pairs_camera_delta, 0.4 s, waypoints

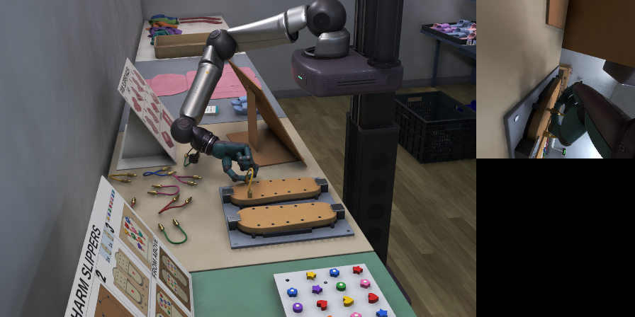R 30 60 1401, 43 78 -47, 88 -25 39, 0, tips 17 34 106, 19 55 108, 7 45 63, -10 42 56, -22 41 51. Base. Camera 689, -4 -91 -42

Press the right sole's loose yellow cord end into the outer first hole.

position x=-1 y=+1 z=+3 rotation rx=+0.1 ry=+0.0 rz=+0.0 grip=-1 thumb thumb_x=+2 thumb_y=+15 thumb_z=-9 index index_x=+4 index_y=-15 index_z=-10 middle middle_x=+0 middle_y=+0 middle_z=+0 ring ring_x=+0 ring_y=+0 ring_z=+0 little little_x=+0 little_y=+0 little_z=+0 | base forward=+0 left=+0 turn_left=+0.0
